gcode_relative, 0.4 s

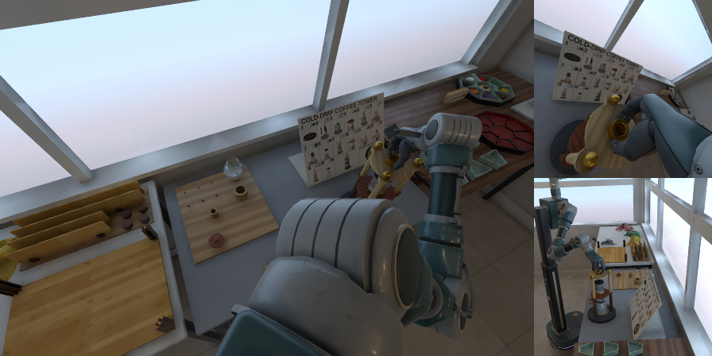R -24 -653 332, -3 -1 -100, 33 -95 0, 38, tips 16 19 124, 24 72 125, 6 72 125, -10 42 56, -22 42 51. Base. Head -61 53. Camera 84 -71 846, 29 -53 -80, -88 -48 0

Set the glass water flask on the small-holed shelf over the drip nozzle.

G91 G1 X0.0 Y0.0 Z0.0 A0.0 B0.0 C0.0 S63.6
M100 (thumb) 0.0 -9.1 0.0
M100 (index) -1.0 11.2 0.0
M100 (middle) 0.0 10.9 0.0
M100 (ring) 0.2 -0.8 6.3
M100 (little) 0.4 -3.1 6.3
